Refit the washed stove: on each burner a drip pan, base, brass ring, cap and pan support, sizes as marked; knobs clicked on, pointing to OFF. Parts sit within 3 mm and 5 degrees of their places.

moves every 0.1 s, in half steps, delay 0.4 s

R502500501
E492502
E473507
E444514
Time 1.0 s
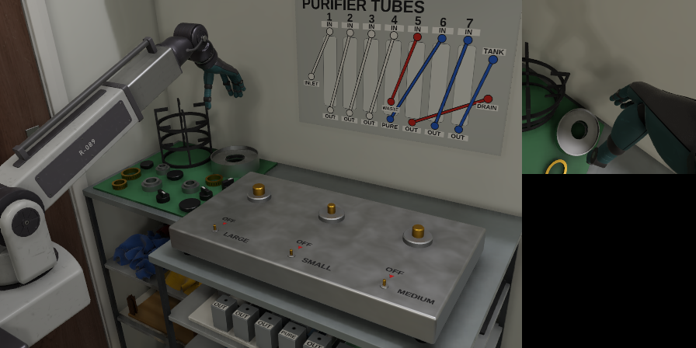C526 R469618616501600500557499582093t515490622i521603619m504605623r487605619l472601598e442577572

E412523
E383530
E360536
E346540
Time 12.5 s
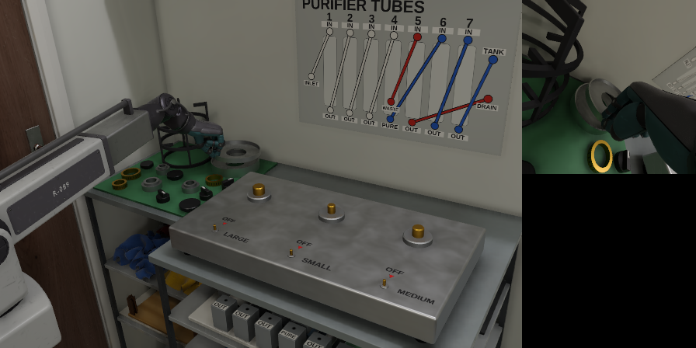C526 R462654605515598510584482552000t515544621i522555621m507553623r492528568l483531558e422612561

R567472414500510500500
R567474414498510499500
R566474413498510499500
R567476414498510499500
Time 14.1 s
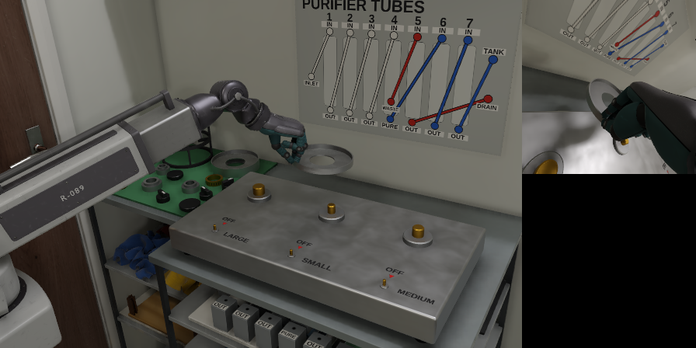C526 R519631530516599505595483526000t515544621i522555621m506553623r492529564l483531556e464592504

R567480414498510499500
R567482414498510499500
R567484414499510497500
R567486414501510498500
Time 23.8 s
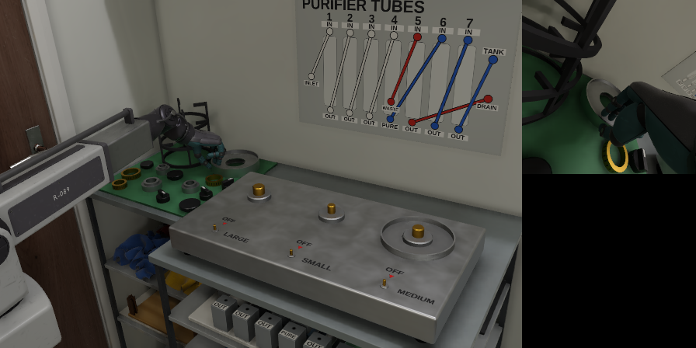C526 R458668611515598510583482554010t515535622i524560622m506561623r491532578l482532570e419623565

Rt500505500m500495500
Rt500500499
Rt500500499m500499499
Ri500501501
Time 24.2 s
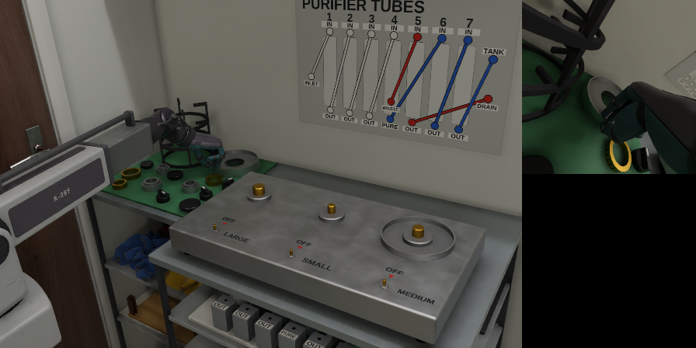C526 R458668611515598510583482554002t515539622i524557621m506555623r491532578l482532570e419623565

hold
hold
Ri500498500
Ri500496499
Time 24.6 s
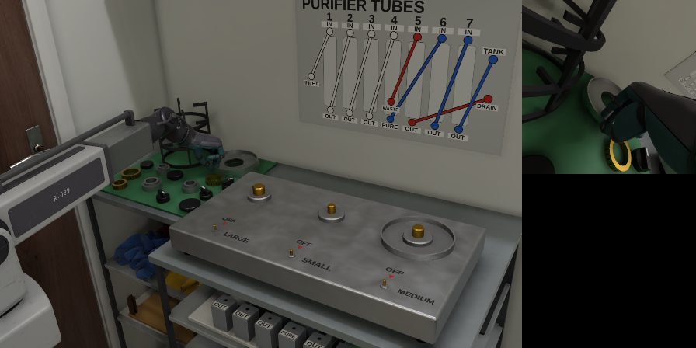C526 R458668611514598510583483554003t515538622i524559622m506554623r491532578l482532570e419623565

Ri500495499
Ri500496499
Ri500496499
Rt501510496i499497499m500496498r500500499
R503498499t503527486i497489496m499487493r500499496l501500497
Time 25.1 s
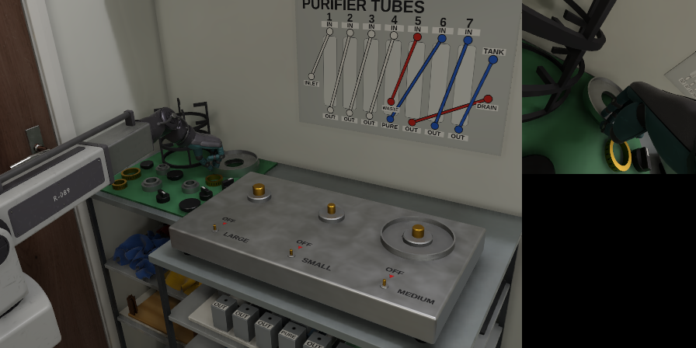C526 R458668611514598510583483554002t515538622i524557622m506554623r491532578l482532570e419623565

R503482499t507540473i495481491m498479487l502499496
R503462495500502500500t508542469i495478489m497478485r500499496
R507440474500510500500t507541470i495477489m496477485r500499496l502500496
R513426450500516500500t507540471r500499496l501500496
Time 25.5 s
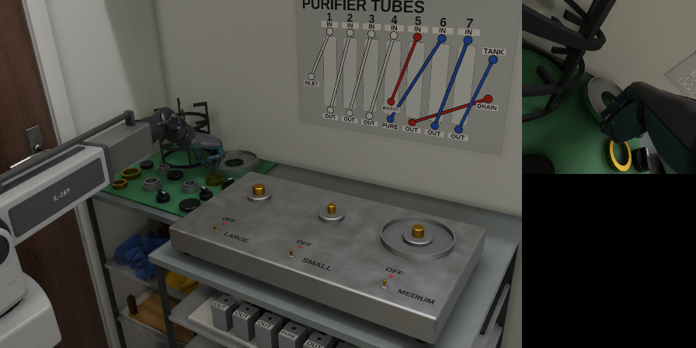C526 R458668611514599510583483554000t515540622i524554621m507553622r491532578l482532570e419623565

R518424430500524500500r500499496l501499496
R522430418500530500500r500499496l501499496
R523438412500532500500r500499496l501500496
R523442408498532499500
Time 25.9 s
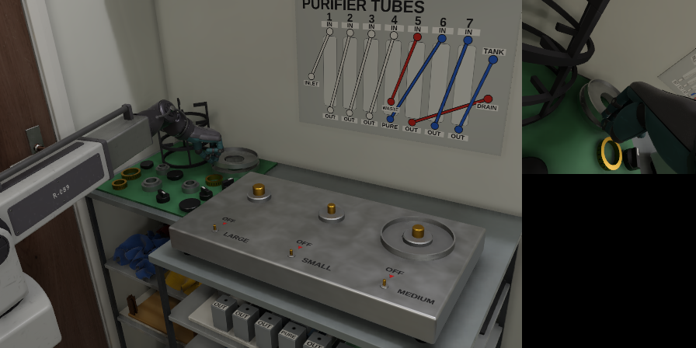C526 R459659607515599509585483550000t515543620i523554621m506553622r491530574l483531565e419613562

R524446406498534499500r500499496l500500498
R525448404498534499500
R525452404498534499500r500500496l500500499
R526454402498536499500
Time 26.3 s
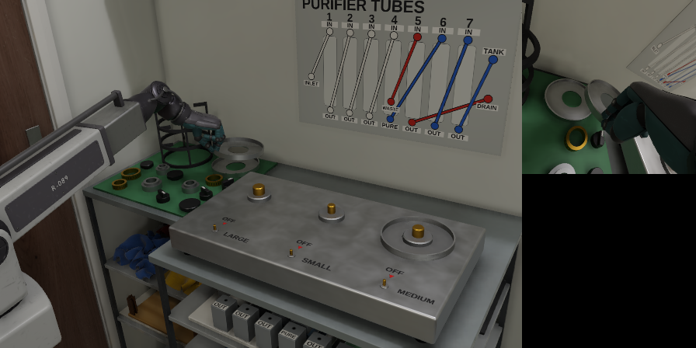C526 R463644589516599506594483531000t515542621i523554621m506553622r492529569l484531559e419602551

R524456401498536499500
R527458401498536499500r500500497
R527464401498536499500
R527474401497536501500
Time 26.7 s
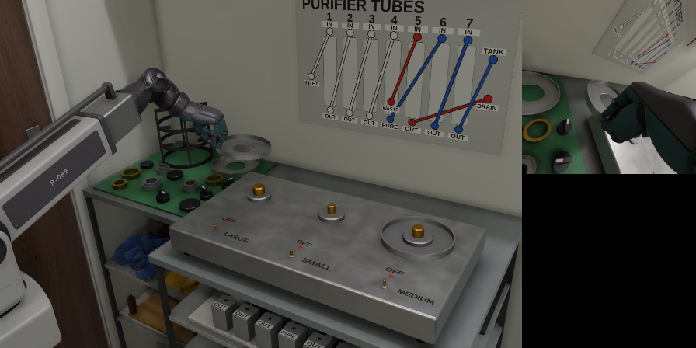C526 R468632566517599501598483503000t515542621i523554621m506553622r492528566l483531557e420593540

R522494418497530501500
R516516441498524499500
R511528467
R504530488
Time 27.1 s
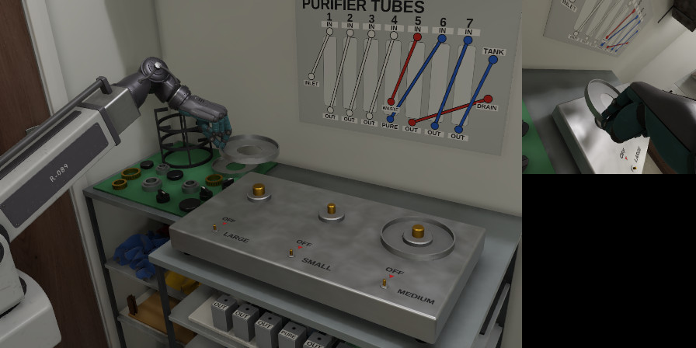C526 R473625547517599497597483481000t515542621i523554621m506553622r492528565l483531557e424587529

R503518499
hold
R502502501500502500500
hold
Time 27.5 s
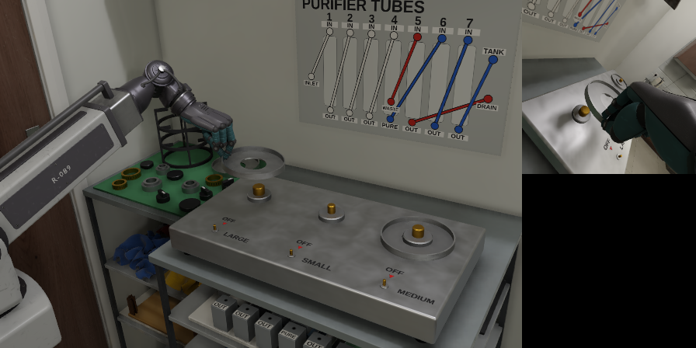C526 R475628536516599495593483468000t515542621i523554621m506553622r492528565l483531557e425591525

R502500501t507539472m498476484
hold
hold
R501510507497500496500
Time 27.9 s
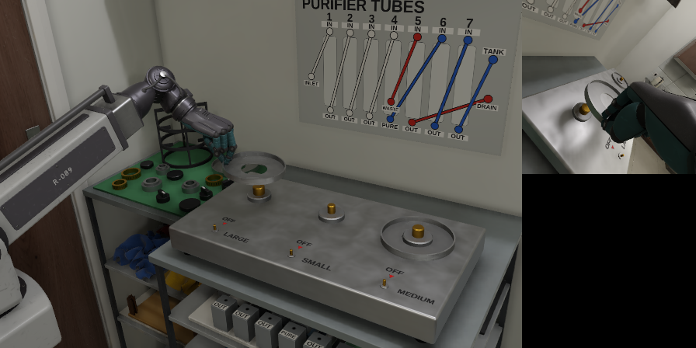C526 R475630535516599495593483467000t515542621i523554621m506553622r492528565l483531557e425592525

R500524516496500491500
R501540528496500486500
R499554536495500484500
R500568538493500483500
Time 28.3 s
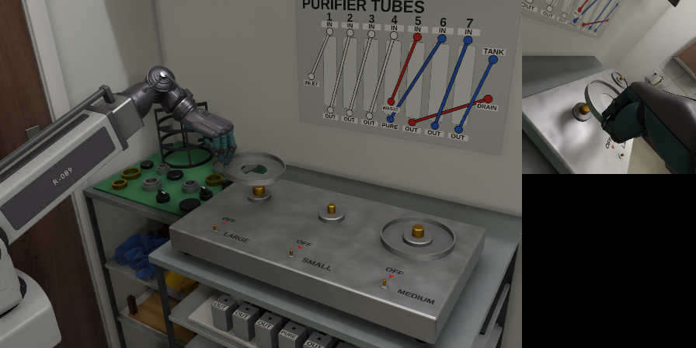C526 R475630536517598494593483467000t515542621i523554621m506552622r492528565l483531557e425593526

R499574531493500483500
R499560518497498489500
R501540507498498495500
R502526501
